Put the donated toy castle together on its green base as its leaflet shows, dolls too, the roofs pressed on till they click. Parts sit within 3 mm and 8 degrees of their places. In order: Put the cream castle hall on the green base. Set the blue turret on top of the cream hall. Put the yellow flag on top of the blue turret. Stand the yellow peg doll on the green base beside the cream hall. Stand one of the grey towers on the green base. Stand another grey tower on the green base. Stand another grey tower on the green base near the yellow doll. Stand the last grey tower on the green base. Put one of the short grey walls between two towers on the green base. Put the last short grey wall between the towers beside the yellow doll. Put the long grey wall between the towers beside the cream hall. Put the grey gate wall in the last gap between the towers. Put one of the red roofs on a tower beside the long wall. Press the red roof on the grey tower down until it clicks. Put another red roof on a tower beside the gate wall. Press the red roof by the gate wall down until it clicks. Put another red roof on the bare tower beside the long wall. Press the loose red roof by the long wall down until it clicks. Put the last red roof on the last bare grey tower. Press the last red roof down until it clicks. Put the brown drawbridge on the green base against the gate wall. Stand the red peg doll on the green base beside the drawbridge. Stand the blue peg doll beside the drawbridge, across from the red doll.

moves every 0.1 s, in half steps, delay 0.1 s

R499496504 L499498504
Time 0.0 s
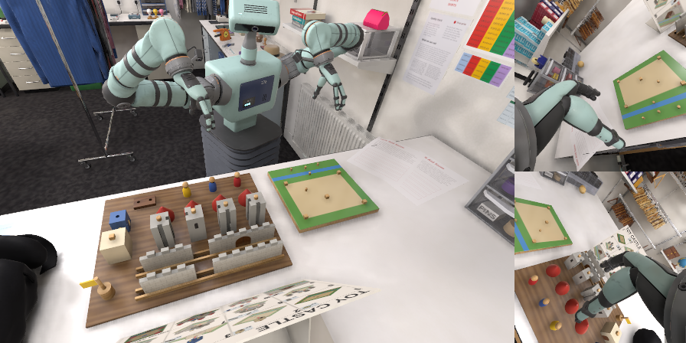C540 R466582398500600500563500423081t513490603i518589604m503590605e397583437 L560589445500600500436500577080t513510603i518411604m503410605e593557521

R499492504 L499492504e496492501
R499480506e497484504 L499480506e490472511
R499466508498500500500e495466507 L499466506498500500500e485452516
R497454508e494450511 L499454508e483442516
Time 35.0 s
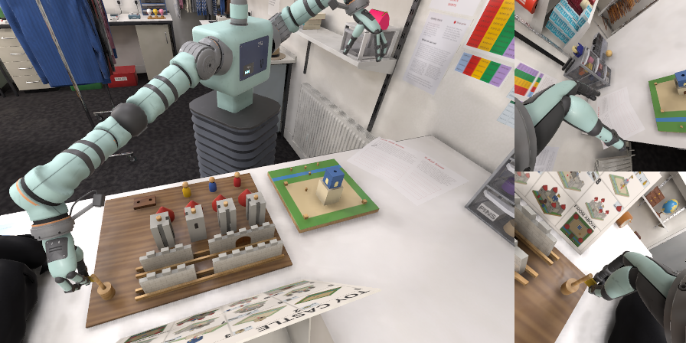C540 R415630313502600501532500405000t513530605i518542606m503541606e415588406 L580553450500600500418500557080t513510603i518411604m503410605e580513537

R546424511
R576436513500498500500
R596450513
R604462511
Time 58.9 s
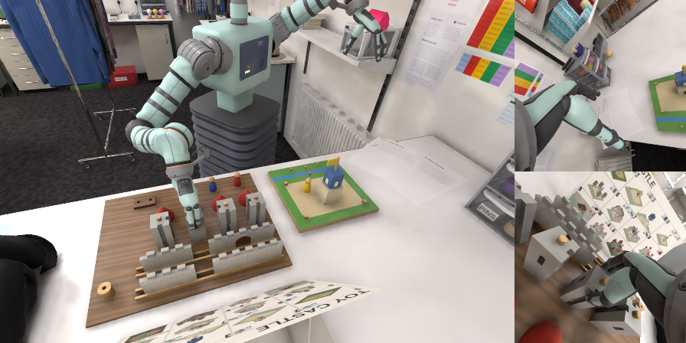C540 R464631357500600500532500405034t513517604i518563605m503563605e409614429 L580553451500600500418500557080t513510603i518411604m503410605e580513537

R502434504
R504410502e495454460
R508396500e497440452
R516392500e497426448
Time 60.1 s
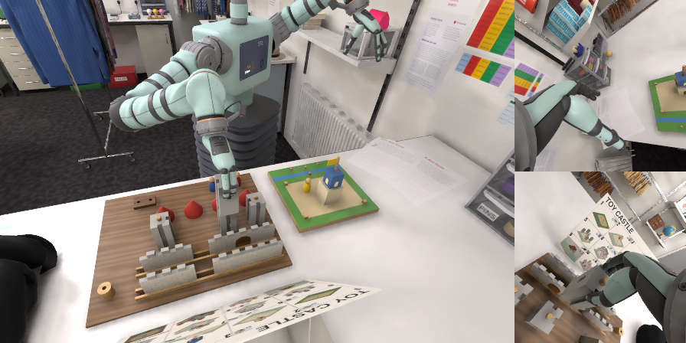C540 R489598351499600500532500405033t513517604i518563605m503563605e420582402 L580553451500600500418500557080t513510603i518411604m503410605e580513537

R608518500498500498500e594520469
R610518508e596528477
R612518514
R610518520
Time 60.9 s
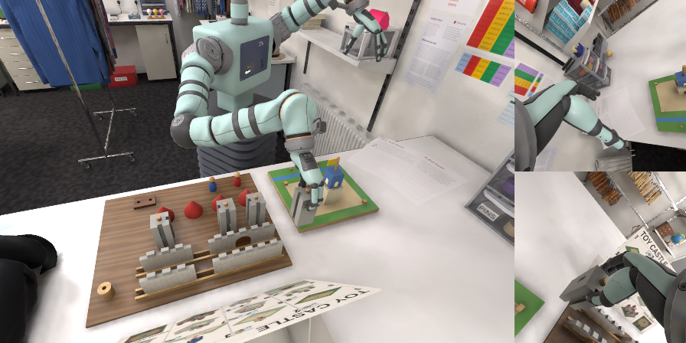C540 R536607353499600500531500405033t513517604i518563605m503563605e461589394 L580553451500600500418500557080t513510603i518411604m503410605e580513537

R603518547
R599518553t499511498
R597518559
R595520565
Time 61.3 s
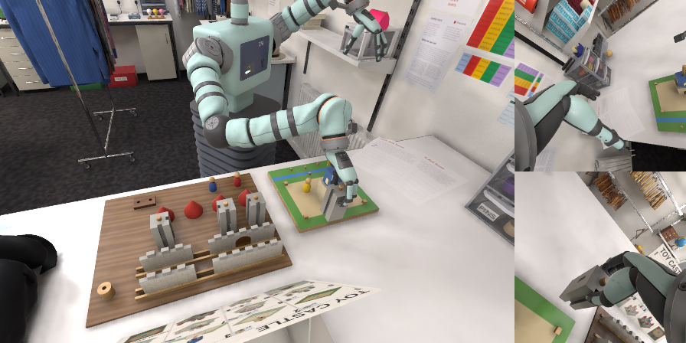C540 R558612362499600500531500405033t513517604i518563605m503563605e480590398 L580553451500600500418500557080t513510603i518411604m503410605e580513537

R591518569
R587518573
R583518575
R575518571
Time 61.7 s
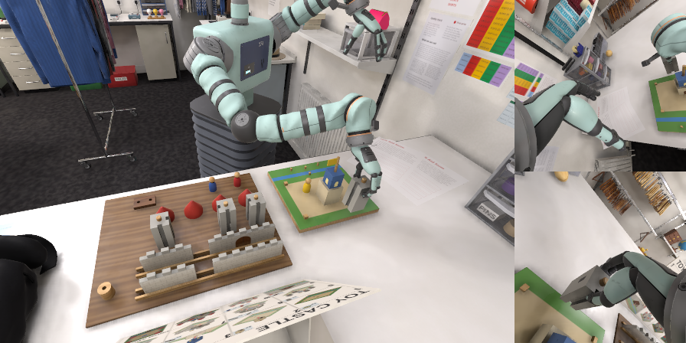C540 R577616375499600500531500405033t512518604i518563605m503563605e498590407 L580553451500600500418500557080t513510603i518411604m503410605e580513537

R559518561
R543520547
R524520526500500498500
R506518510
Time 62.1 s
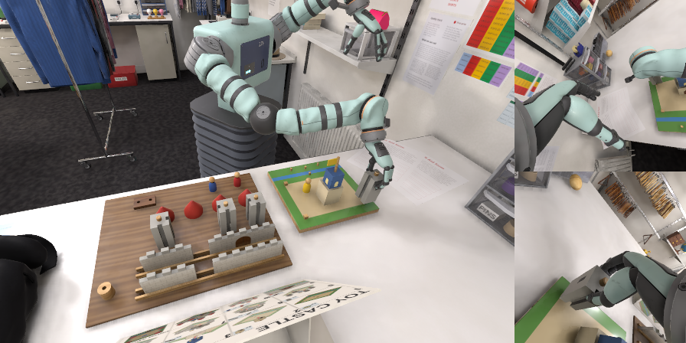C540 R590621386499600500531500405033t512518604i518563605m503563605e509589416 L581553451500600500418500557080t513510603i518411604m503410605e580513537

R498510502t501511498
hold
hold
hold
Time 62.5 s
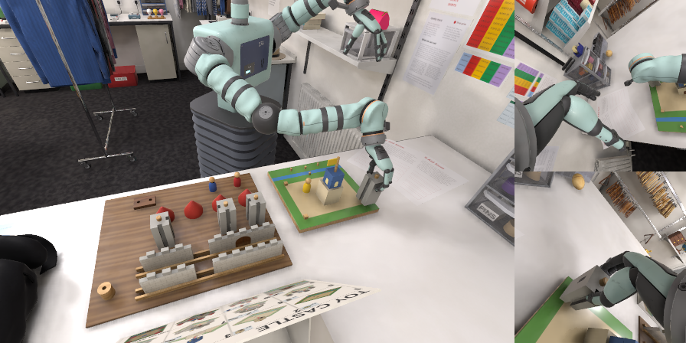C540 R592624388500600500531500405033t512518604i518563605m503563605e510590417 L580553451500600500418500557080t513510603i518411604m503410605e580513537

R498496504
R498498504500502500500
R498502502
R498504500500502500500
R498506502
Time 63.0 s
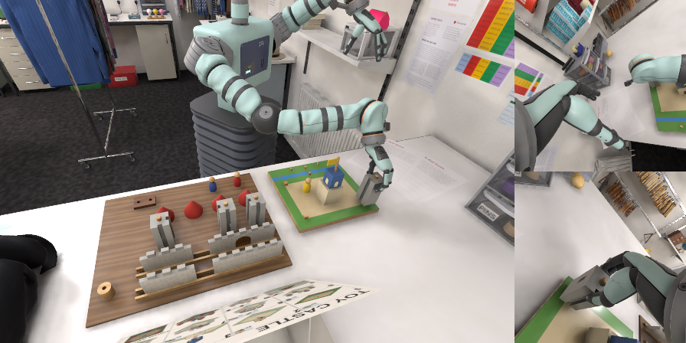C540 R592625388500600500530500405033t512518604i518563605m503563605e510590417 L580553451500600500418500557080t513510603i518411604m503410605e580513537

R498506502
R498508502
R498508504
R498506504
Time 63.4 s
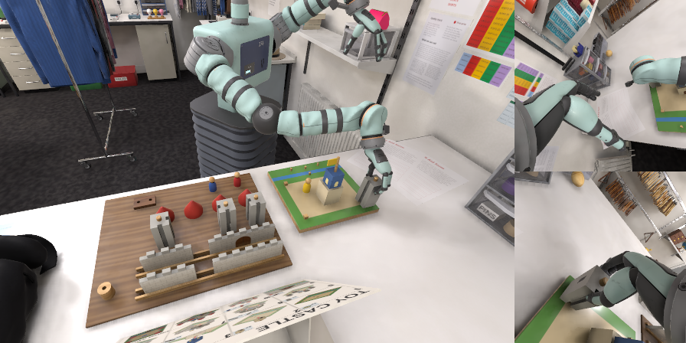C540 R592628388500600500530500404033t512518604i518563605m503563605e510591418 L580553451500600500418500557080t513510603i518411604m503410605e580513537

R498502502
hold
R498500502t502511498
hold
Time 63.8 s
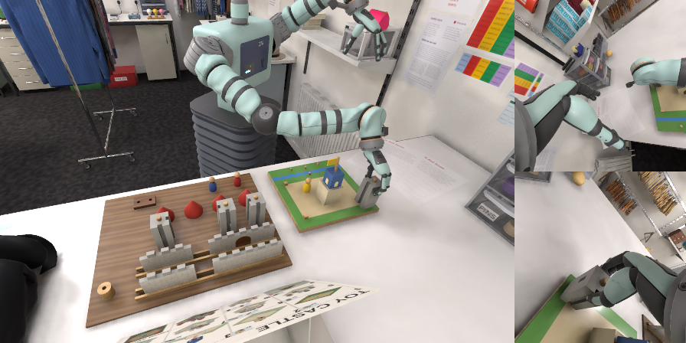C540 R592629388500600500530500404033t512518604i518563605m503563605e510592418 L580553451500600500418500557080t513510603i518411604m503410605e580513537

Rt502509498i500495499m500496499
Rt501504500i500498500m500499500
R498496502t499500500i500501500m500501500
Rt500499500i500502500
Rt500499500i500502500m500502500
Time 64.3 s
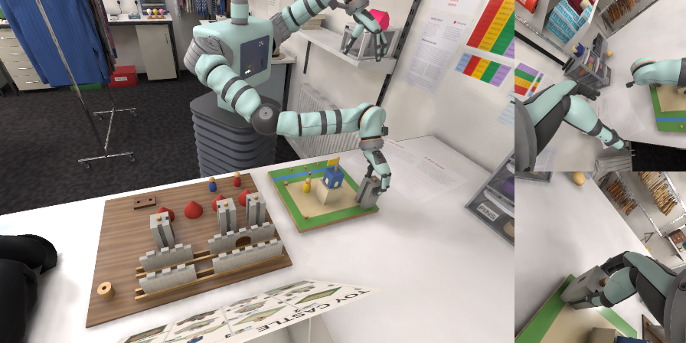C540 R592629388500600500530500405035t512516605i518563605m503564605e510592418 L580553451500600500418500557080t513510603i518411604m503410605e580513537

Rt500498500i500503500m500503500
Rt500495500i500505500m500505500
R498494502t501487500i500510500m500509500
R498490502t501482499i500511500m500511500
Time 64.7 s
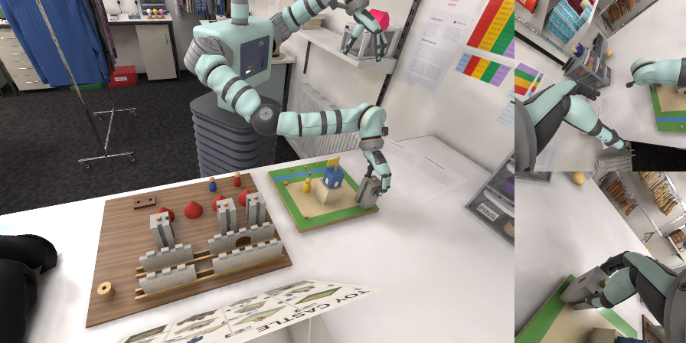C540 R592629388500600500530500405040t512514604i518567605m503567605e510592418 L580553451500600500418500557080t513510603i518411604m503410605e580513537

R498480504t501483499
R498466504t500493499
R494440502t500501500e504474490
R488414500t500504500
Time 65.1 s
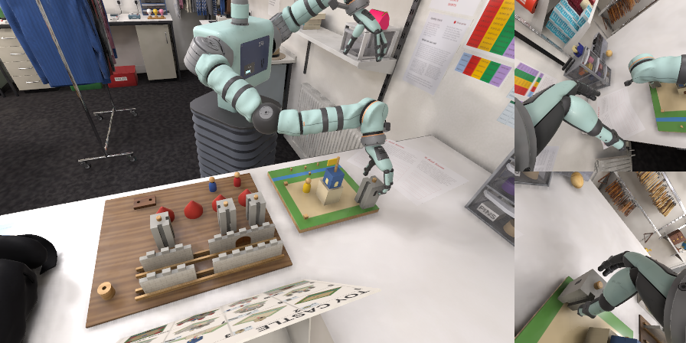C540 R592623388500600500530500404068t513497604i518577605m503578605e510591418 L580553451500600500418500557080t513510603i518411604m503410605e580513537

R476402496
R460400493
R438412487
R418430481
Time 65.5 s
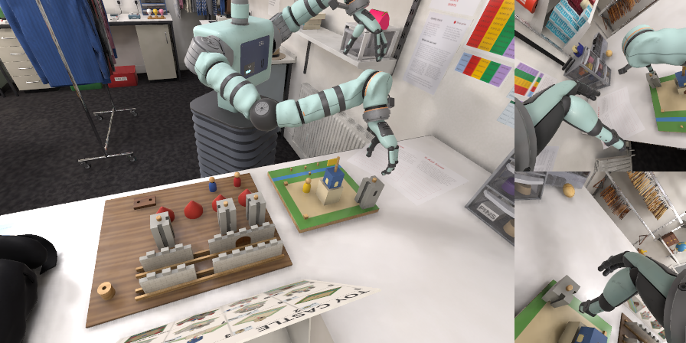C540 R586603387501600500530500405065t513501604i518578605m503578605e509585413 L581553451500600500418500557080t513510603i518411604m503410605e580513537

R402454477e441518461
R394476477500500502500
R392496474
R392508474e403516459
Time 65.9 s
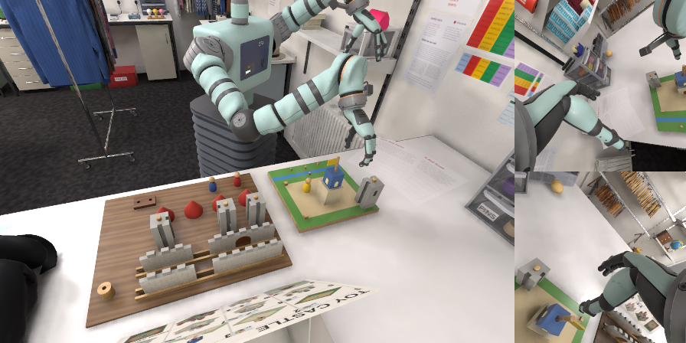C540 R565595381501600499530499405065t513501604i518578605m503578605e496590405 L580553451500600500418500557080t513510603i518411604m503410605e580513537

R392514474e381490448
R390518476e379490460
R390520476502498502500
R392518476
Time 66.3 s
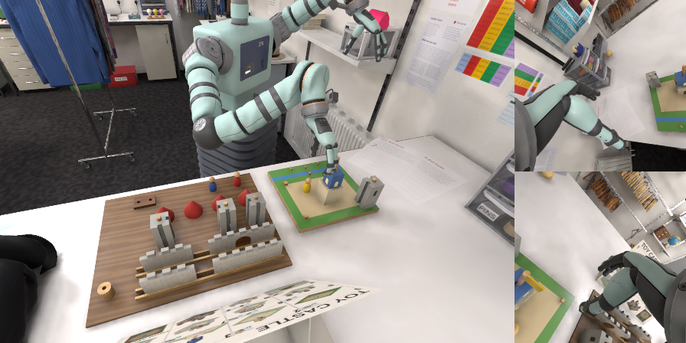C540 R541599375501600499530499405065t513501604i518578605m503578605e471591396 L580553451500600500418500557080t513510603i518411604m503410605e580513537

R394518477
R394520477e400518513
R392520476e402522523
R392520476e404522531
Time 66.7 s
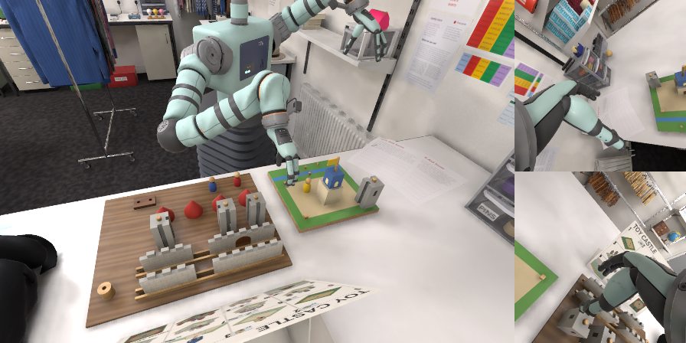C540 R518603370501600499531499405065t513501604i518578605m503578605e448594397 L580553451500600500418500557080t513510603i518411604m503410605e580513537

R392518474e411522537
R392518474e419528545
R392520476500500502500e425532551
R392520476e437532553
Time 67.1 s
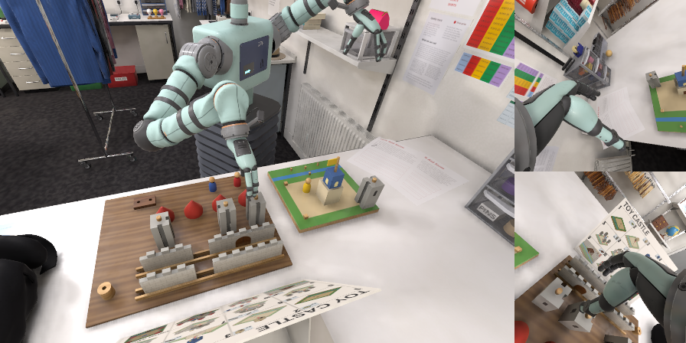C540 R495608364501600500532499405065t513501604i518578605m503578605e428600405 L580553451500600500418500557080t513510603i518411604m503410605e580513537

R392520476e445532553
R392520476e453530553
R390522474e461528553
R392520474500500502500e469524550
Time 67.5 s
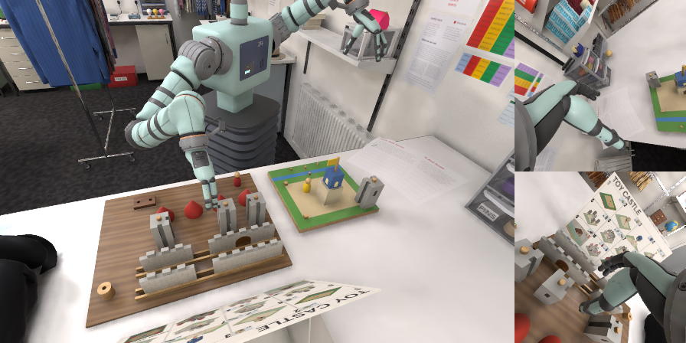C540 R475612359501600500532500405065t513501604i518578605m503578605e415607417 L580553451500600500418500557080t513510603i518411604m503410605e580513537

R394522477e475522544
R400524479e479520538
R418522483e486514530
R438520489e492510522
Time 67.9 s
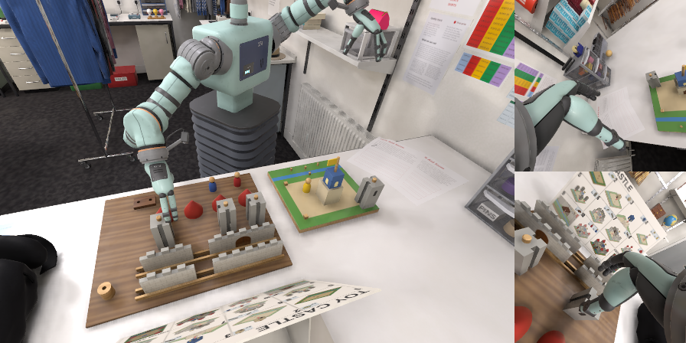C540 R450618353501600500532500405065t513501604i518578605m503578605e409612426 L580553451500600500418500557080t513510603i518411604m503410605e580513537

R462518495e500512516
R486518500
R498512502
hold
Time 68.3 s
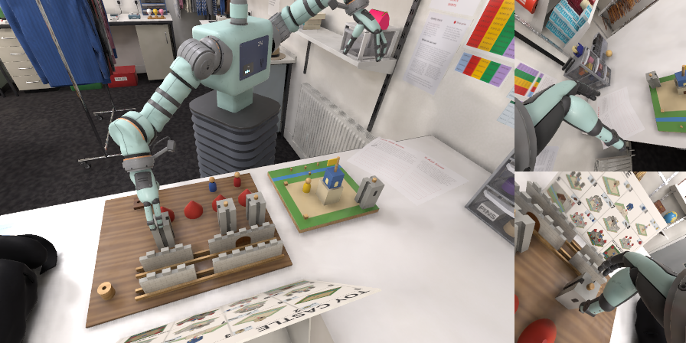C540 R443622351500600500532500405065t513501604i518578605m503578605e409615430 L580553451500600500418500557080t513510603i518411604m503410605e580513537

hold
hold
R498504502t500507500i500494500m501495500
R498516502
R500528502t500507500i500494500m500495500
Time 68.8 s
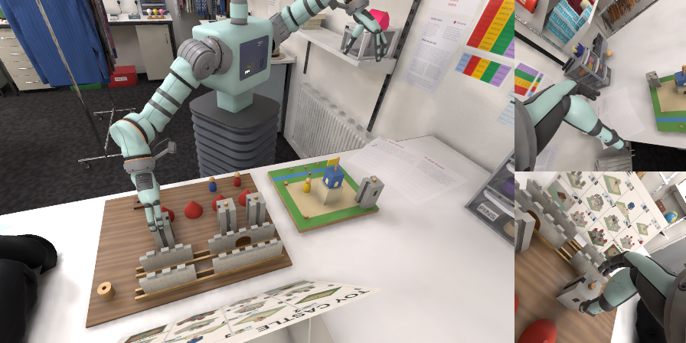C540 R443623351500600500532500405064t513501604i518577605m503578605e409615431 L580553451500600500418500557080t513510603i518411604m503410605e580513537

R502534502t500506500i500494500m500495500
R502526502t500506500i500494500m500495500
R500516504t500505500i500495500m500495500
Rt500504500i500495500m500495500
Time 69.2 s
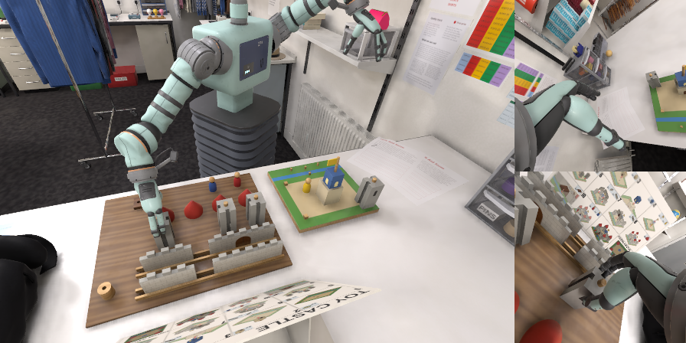C540 R444630351500600500532500405046t513510604i518568605m504570605e411619433 L580553451500600500418500557080t513510603i518411604m503410605e580513537

Rt500499500i500498500m500495500
Ri500501500m500495500
R500498502t500503500i500499500m500500499
Rt500509500i500496500m500500499
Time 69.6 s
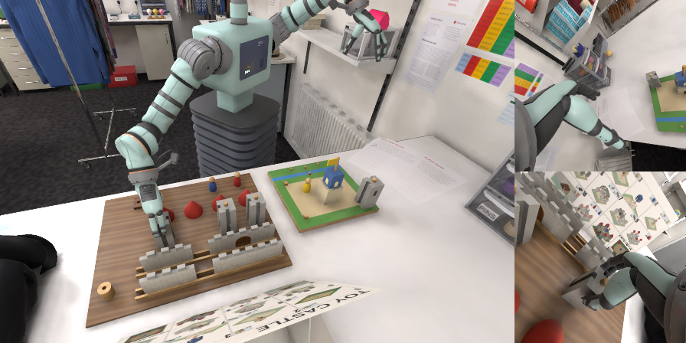C540 R444631351500600500532500405043t513510604i518566605m504565605e411619434 L580553451500600500418500557080t513510603i518411604m503410605e580513537

Rt501513499i500493499m500499499
R500494504m500497500
R500480502i500492499m500495500
R500462502500498500500
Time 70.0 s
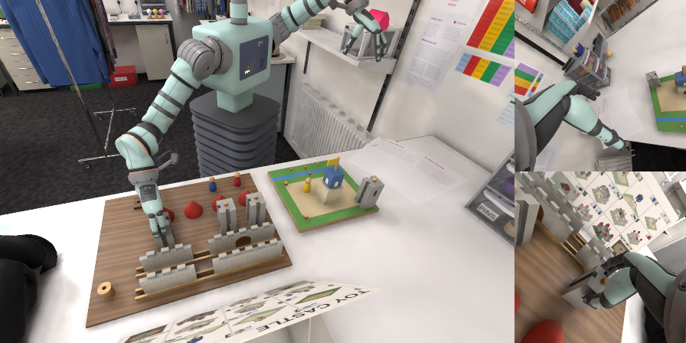C540 R444632351500600500532500405040t513513604i518565605m504566605e411619434 L580553451500600500418500557080t513510603i518411604m503410605e580513537

R506438500500488502500
R516416496500478500500m500496499e489456458
R534408490500470500500e499448444
R552412481500464500500
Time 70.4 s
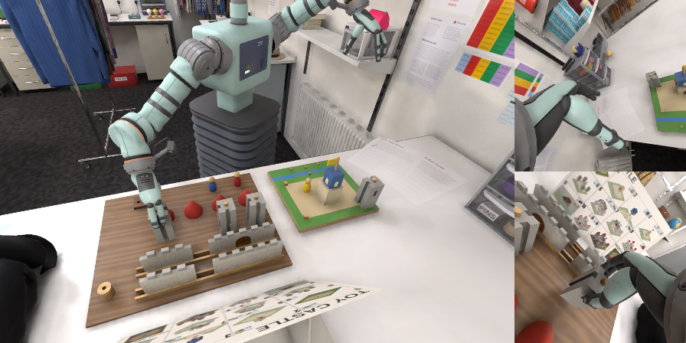C540 R445620350500600500540500408040t513513604i518565605m504565605e409612428 L580553451500600500418500557080t513510603i518411604m503410605e580513537

R572430473500462500500
R586450467500464500500
R595470465500464500500e561470439
R597484463498464498500e575482443
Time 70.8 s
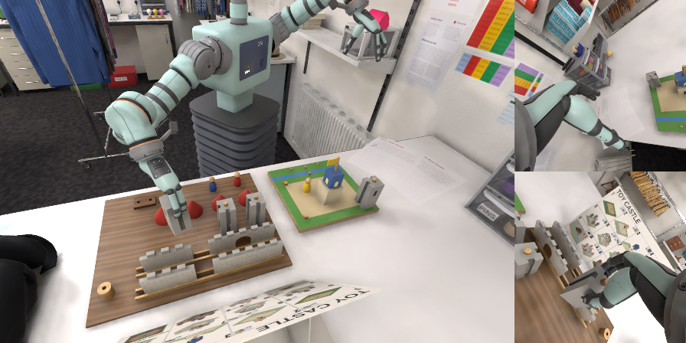C540 R460605344499600501564501423040t513513604i518565605m504565605e413600413 L580553451500600500418500557080t513510603i518411604m503410605e580513537

R598494465498464498500e579484449
R600502469498464498500e585486455
R602506479498462498500e589490463
R606508493498462498500e586492471
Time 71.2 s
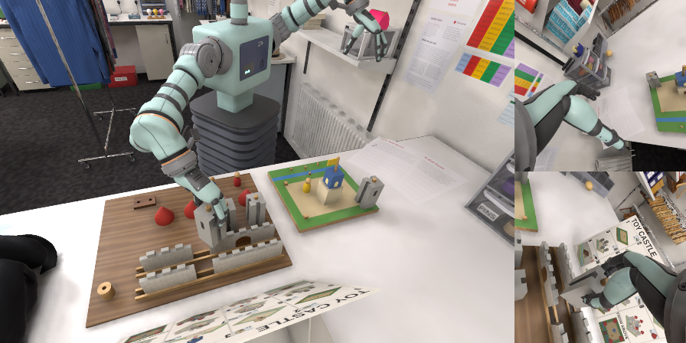C540 R482604335499600501582501443040t513513604i518565605m504565605e430595401 L580553450500600500418500557080t513510603i518411604m503410605e580513537

R606508513498464500500e580498479
R604508533498464500500
R595508551498462498500
R587506565500462498500
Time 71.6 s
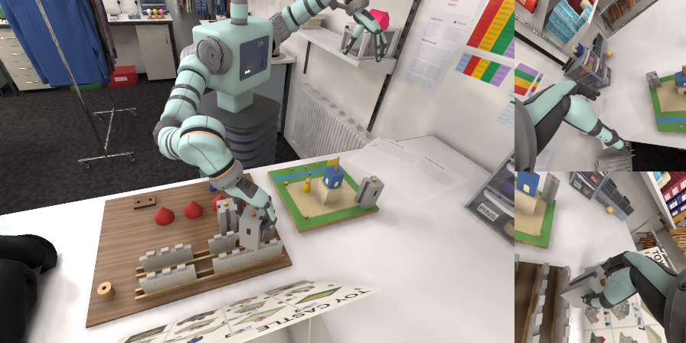C540 R505607337498600500595502469040t513513604i518565605m504565605e447594397 L580553450500600500418500557080t513510603i518411604m503410605e580513538

R579506575500464500500
R573508579500464500500e540522509
R571514581502464498500e544524511
R573518583502462498500e544522513
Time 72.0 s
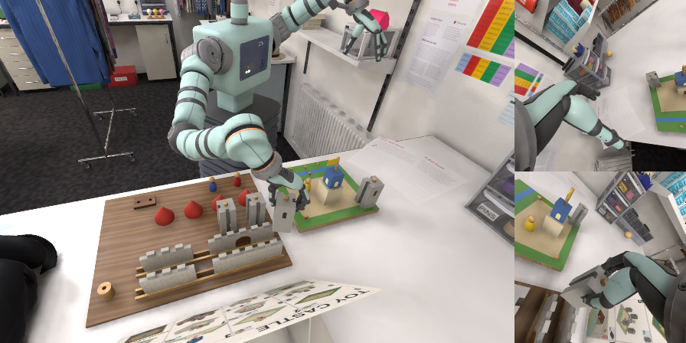C540 R522609351498600499600502496040t513513604i518565605m504565605e456597397 L580553451500600500418500557080t513510603i518411604m503410605e580513537

R569524579500462500500e546522515
R563532573500464500500
R549542557502472500500
R531546538502480500500
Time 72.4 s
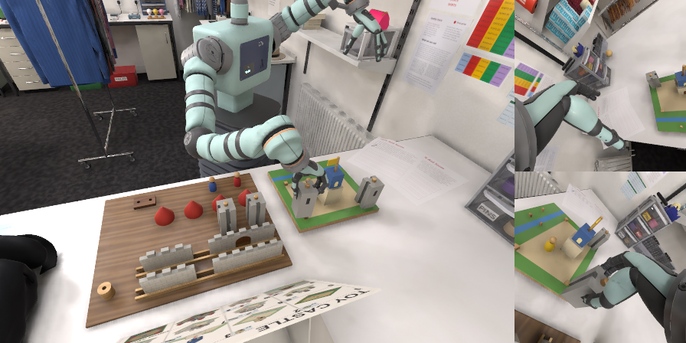C540 R537615368498600499597502524040t513513604i518565605m504565605e465602400 L580553451500600500418500557080t513510603i518411604m503410605e580513537

R514536522
R502524510500496498500
R498510504
hold
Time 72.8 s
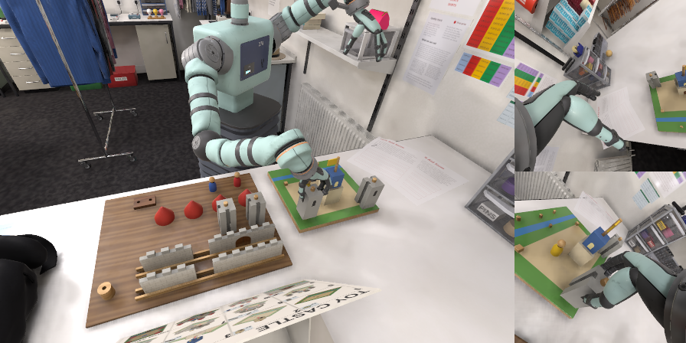C540 R542624373499600500594501533040t513513604i518565605m504565605e468607403 L580553451500600500418500557080t513510603i518411604m503410605e580513537

hold
hold
R500496502t500511498i499493499
R502500498
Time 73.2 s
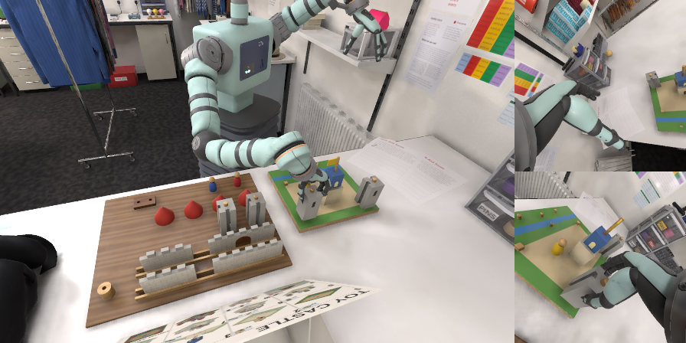C540 R542624373499600500594501533040t513513604i518565605m504565605e468607404 L580553451500600500418500557080t513510603i518411604m503410605e580513537

R502502498
R500504500
R500506502
R498508504
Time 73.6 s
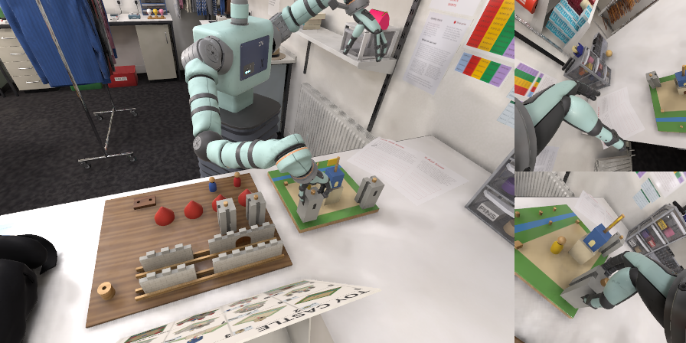C540 R542626372499600500594501533040t513513604i518565605m503565605e469607404 L580553451500600500418500557080t513510603i518411604m503410605e580513537

R498508504498500500500
R500506504
R500504504
hold
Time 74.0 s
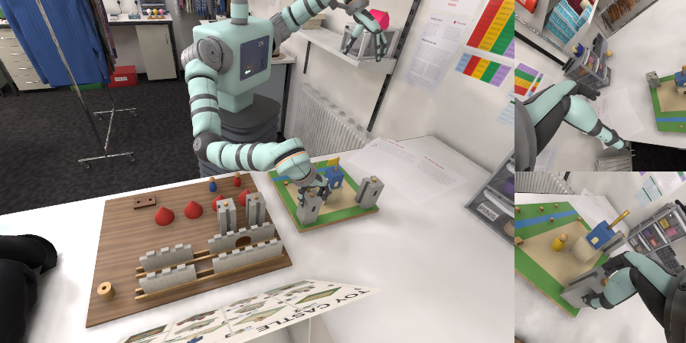C540 R542628372499600499594501533040t513513604i518565605m503565605e468608405 L580553451500600500418500557080t513510603i518411604m503410605e580513537

hold
hold
R500496502t500510499i500494500m500498500
Rt500504500i500498500m500499500
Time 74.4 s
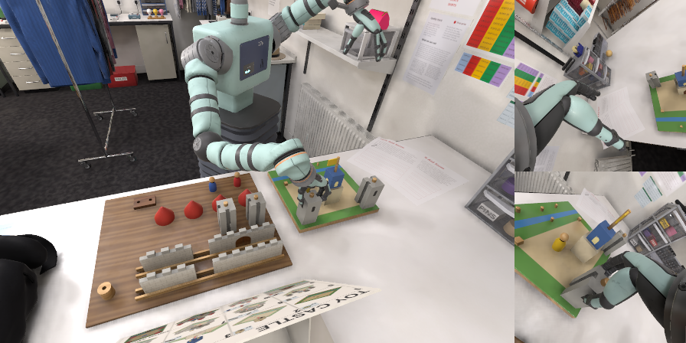C540 R542629372499600499594501533040t513513604i518565605m503565605e468608405 L580553451500600500418500557080t513510603i518411604m503410605e580513537

R500496502t500499500i500501500m500501500
Rt500499500
R500494504t500499500i500502500m500502500
R500490504t500498500i500502500m500503500
R500478502t500496500i500505500m500505500
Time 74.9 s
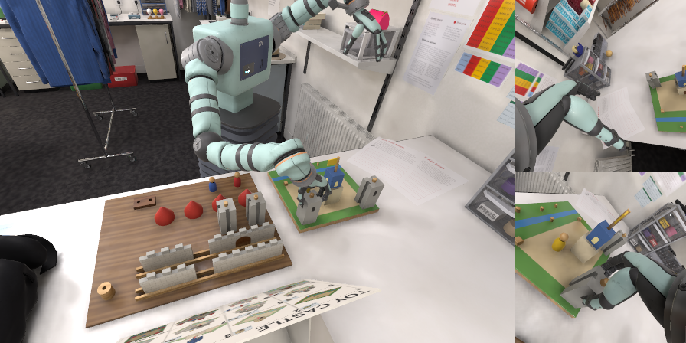C540 R542628372499600499594501533043t513511604i518566605m503566605e468608405 L580553451500600500418500557080t513510603i518411604m503410605e580513537

R500466502500504500500t500491500i500510500m500510500
R498452504500512500500i500509500e498488492
R494440504500522500500e492486490
R490438502500530500500e484484488
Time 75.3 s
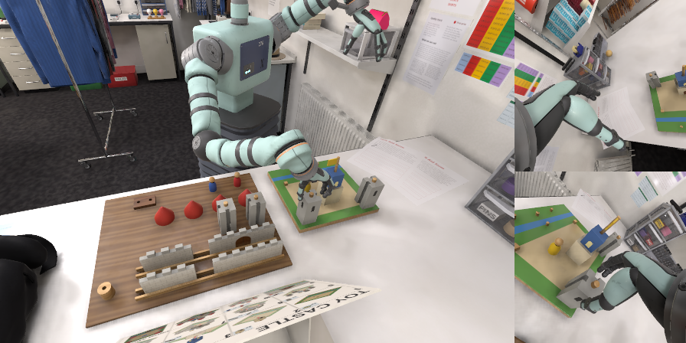C540 R542622372499600499596501529060t513503604i518575605m503576605e468606403 L580553451500600500418500557080t513510603i518411604m503410605e580513537

R486440502500536500500e480484488
R478446502500536498500
R470452500500536498500
R458468495500536500500
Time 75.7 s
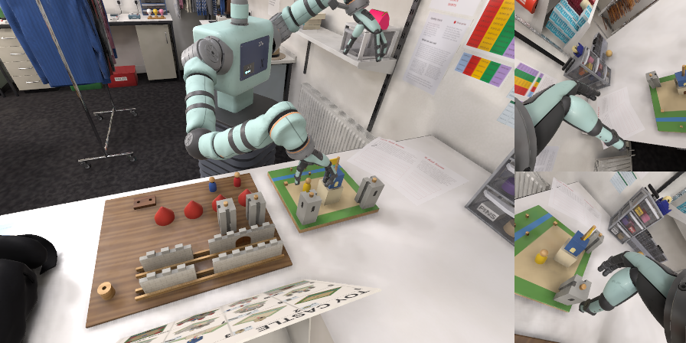C540 R539610372499600499600501504064t513501604i518577605m503577605e463603400 L580553451500600500418500557080t513510603i518411604m503410605e580513537

R448484495500536500500
R444498497500536500500
R444506497502536500500e450512511
R446510495502534500500
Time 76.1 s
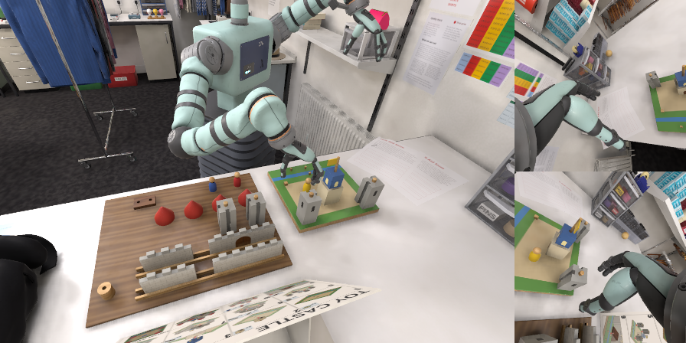C540 R529606370500600499597500476064t513501604i518577605m503577605e451602400 L580553451500600500418500557080t513510603i518411604m503410605e580513537

R446512495500536500500
R446514495500536502500
R444512495500536502500
R444512497500536500500e458510519
